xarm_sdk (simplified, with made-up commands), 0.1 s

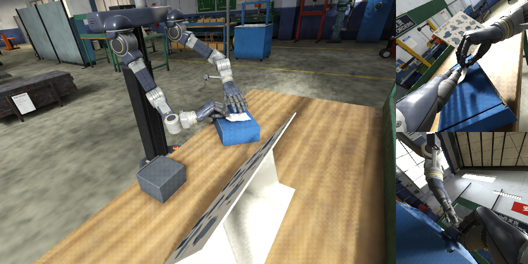R 603 -170 103, 69 56 -46, 29 37 89, 0, tips 16 41 124, 21 52 125, 4 52 126, -12 49 121, -28 49 109. L 581 -69 67, 14 -13 -98, -69 69 -19, 30, tips 55 -104 74, 27 -143 97, 4 -153 102, -18 -145 97, -39 -120 89. Base. Camera 965 -902 521, -49 69 -53, 84 54 -8
right.set_servo_cartesian([602.5, -169.8, 102.6, 117.2, 5.3, 132.0])
right.set_gripper_position(0)
right.move_thumb(15.6, 40.9, 123.6)
right.move_index(21.4, 52.1, 125.0)
right.move_middle(4.1, 52.1, 125.5)
right.move_ring(-11.7, 48.6, 120.9)
right.move_little(-28.0, 48.9, 109.0)
left.set_servo_cartesian([581.3, -69.0, 67.0, -169.2, 0.2, -135.0])
left.set_gripper_position(262)
left.move_thumb(55.1, -103.8, 74.4)
left.move_index(26.7, -143.5, 96.6)
left.move_middle(4.4, -153.4, 102.0)
left.move_ring(-17.7, -145.0, 97.5)
left.move_little(-39.2, -120.3, 88.6)
base.move(0.0, 0.0, 0.0)

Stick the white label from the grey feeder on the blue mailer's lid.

right.set_servo_cartesian([602.3, -169.7, 102.6, 117.2, 5.3, 132.0])
right.set_gripper_position(5)
right.move_thumb(16.6, 49.0, 120.7)
right.move_index(20.3, 45.8, 122.1)
right.move_middle(4.3, 49.0, 124.1)
right.move_little(-27.9, 48.9, 109.0)
left.set_servo_cartesian([584.4, -71.9, 44.3, -168.9, 0.3, -134.9])
left.set_gripper_position(259)
left.move_index(26.8, -143.4, 96.6)
left.move_middle(4.4, -153.5, 101.8)
left.move_ring(-17.6, -145.0, 97.5)
left.move_little(-40.3, -122.9, 84.9)
base.move(0.0, 0.2, 0.0)
